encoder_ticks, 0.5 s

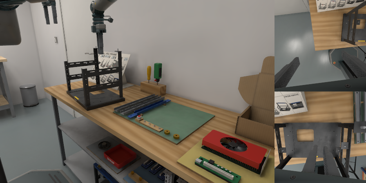R joints 101 27 -106 109 -84 76 -82, 556 -88 1109, 0 0 -100, -32 -95 0, 18. L joints 109 68 -82 116 -72 110 -128, 473 400 1306, 0 0 -100, 0 -100 0, 128. Torso joints 862. Base. Camera -114 -1041 1219, 69 65 -31, 69 -73 0
3200,2356,840,3289,1089,2917,1119,18,3291,2822,1114,3366,1234,3295,587,128,862,0,0,2048

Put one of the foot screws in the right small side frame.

3201,2355,840,3290,1089,2917,1121,18,3291,2824,1114,3367,1234,3295,585,128,862,1,11,1958
